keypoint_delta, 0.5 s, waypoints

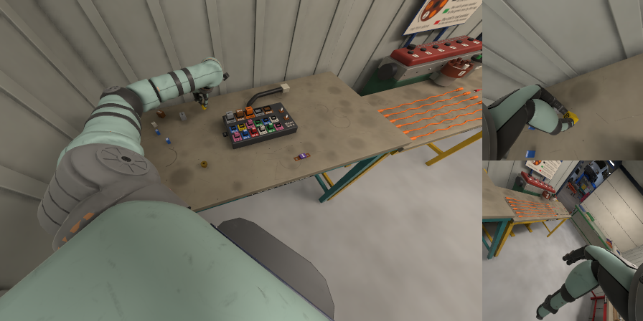R 580 197 -68, 0 100 0, 87 0 50, 81, tips 13 -10 103, 18 89 104, 3 90 105. L -186 466 607, 0 100 0, 85 0 -53, 1, tips 13 -30 104, 13 -49 105, 6 -37 57. Base. Camera 556, -3 84 54, 100 3 0

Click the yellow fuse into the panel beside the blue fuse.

R501500500500501500500501500 L588481453493500497509500501t501487496i502512496m500500497 B500500500
